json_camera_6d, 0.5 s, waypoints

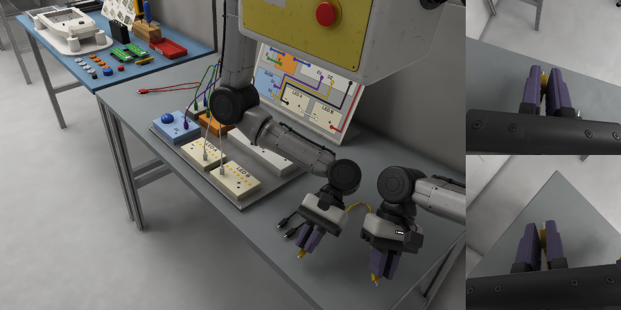R 295 228 724, -20 97 10, -97 -19 -12, 11. L 160 198 802, -52 85 -10, -75 -40 53, 11. Base. Camera 714, -1 -79 -62
{"right": {"position": [0.295, 0.228, 0.724], "rotation": [0.093, 0.120, -0.988, -0.974, -0.193, -0.116], "gripper": 0.011}, "left": {"position": [0.160, 0.198, 0.802], "rotation": [-0.411, -0.354, -0.840, -0.746, -0.399, 0.533], "gripper": 0.011}, "base": [0.000, 0.000, 0.000]}

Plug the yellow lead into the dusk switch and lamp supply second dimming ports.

{"right": {"position": [0.254, 0.219, 0.679], "rotation": [-0.049, 0.547, -0.836, -0.996, -0.084, 0.004], "gripper": 0.000}, "left": {"position": [0.135, 0.170, 0.783], "rotation": [-0.767, -0.061, -0.638, -0.521, -0.521, 0.676], "gripper": 0.000}, "base": [0.000, 0.000, 0.000]}
